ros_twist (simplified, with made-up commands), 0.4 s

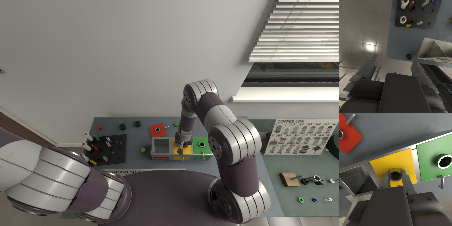R 360 -73 913, 3 1 -100, -11 -99 -1, 33. L 175 529 1109, 0 0 -100, 0 -100 0, 93. Base. Head 0 55. Camera 15 3 1741, 57 0 -82, 0 -100 0

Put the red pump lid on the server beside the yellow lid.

right_twist: {linear: {x: -0.002, y: -0.013, z: 0.040}, angular: {x: 0.00, y: 0.01, z: 0.00}}
right_gripper: {position: 0.052}
left_twist: {linear: {x: 0.078, y: -0.104, z: -0.057}, angular: {x: -0.01, y: 0.00, z: 0.00}}
left_gripper: {position: 0.051}
cmd_vel: {linear: {x: 0.000, y: 0.000}, angular: {z: 0.000}}
head: {pan: 0.00, tilt: 0.00}
